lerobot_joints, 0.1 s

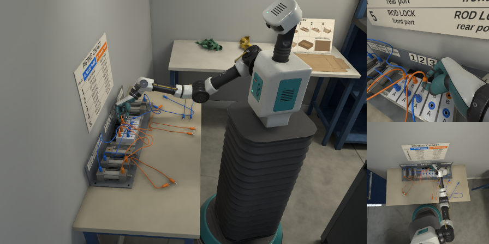R joints 42 17 63 46 -63 10, 672 -269 948, 12 60 -79, 99 -16 3, 2, tips 17 34 124, 16 58 126, 7 45 63, -11 43 56, -22 42 51. Torso joints 399. Base. Camera 607 956 1864, -17 -77 -61, -98 20 2
{"j1.pos": 41.8, "j2.pos": 17.1, "j3.pos": 63.0, "j4.pos": 45.7, "j5.pos": -63.1, "j6.pos": 9.9, "grip.pos": 2, "thumb_x.pos": 16.6, "thumb_y.pos": 34.3, "thumb_z.pos": 124.2, "index_x.pos": 16.0, "index_y.pos": 58.2, "index_z.pos": 125.6, "middle_x.pos": 6.7, "middle_y.pos": 44.9, "middle_z.pos": 62.7, "ring_x.pos": -10.5, "ring_y.pos": 42.8, "ring_z.pos": 55.7, "little_x.pos": -22.0, "little_y.pos": 41.8, "little_z.pos": 50.9, "t1.pos": 399.2, "forward.pos": 0.0, "left.pos": 0.0, "turn_left.pos": 0.0}

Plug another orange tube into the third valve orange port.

{"j1.pos": 40.3, "j2.pos": 17.3, "j3.pos": 64.4, "j4.pos": 47.2, "j5.pos": -61.3, "j6.pos": 9.2, "grip.pos": 0, "thumb_x.pos": 17.5, "thumb_y.pos": 44.5, "thumb_z.pos": 121.2, "index_x.pos": 17.4, "index_y.pos": 47.5, "index_z.pos": 122.5, "middle_x.pos": 6.7, "middle_y.pos": 45.0, "middle_z.pos": 62.7, "ring_x.pos": -10.7, "ring_y.pos": 43.1, "ring_z.pos": 55.3, "little_x.pos": -21.6, "little_y.pos": 41.8, "little_z.pos": 51.0, "t1.pos": 399.2, "forward.pos": 0.0, "left.pos": 0.2, "turn_left.pos": 0.0}
